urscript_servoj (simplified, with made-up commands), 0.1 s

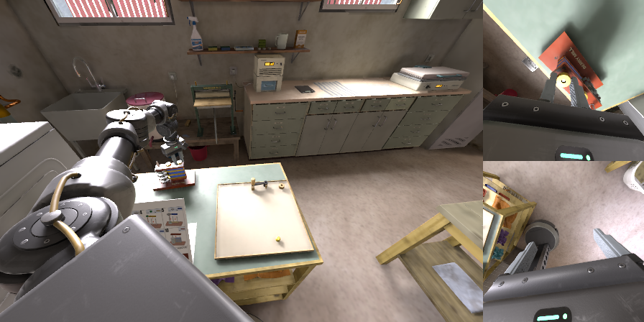R joints -26 135 18 109 -61 32 135, 449 -468 1203, 0 0 -100, 0 -100 0, 110. L joints 80 60 -96 37 -77 9 150, 473 704 951, 0 0 -100, -99 14 0, 26. Torso joints 839. Base. Head 35 41. Camera 119 48 1542, 61 43 -66, 57 -82 0
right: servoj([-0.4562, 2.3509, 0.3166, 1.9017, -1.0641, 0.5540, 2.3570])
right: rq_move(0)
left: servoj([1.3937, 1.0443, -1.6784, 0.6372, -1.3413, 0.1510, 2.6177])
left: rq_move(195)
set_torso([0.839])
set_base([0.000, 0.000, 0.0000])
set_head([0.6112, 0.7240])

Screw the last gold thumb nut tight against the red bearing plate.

left: servoj([1.4023, 1.0443, -1.7041, 0.6433, -1.3360, 0.1674, 2.5089])
left: rq_move(255)
set_base([0.000, 0.000, -0.0002])
